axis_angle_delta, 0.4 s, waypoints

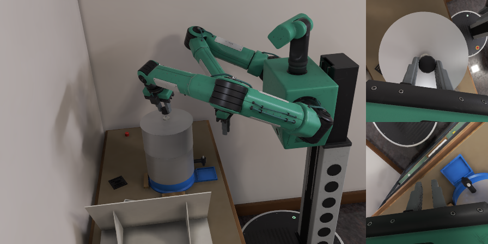R 336 -61 211, 0 0 -100, 54 84 0, 18. L 601 7 390, -20 -31 -93, -85 52 0, 31. Base. Camera 596 1415 1150, -4 -86 -51, -99 8 -6

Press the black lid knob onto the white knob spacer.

right position: 0.0 0.1 0.0; rotation: -0.99 -0.13 -0.01 0.1
left position: 0.0 -0.2 -0.4; rotation: 0.00 0.05 1.00 1.5; gripper: 0.0
base: 0.0 0.0 0.0
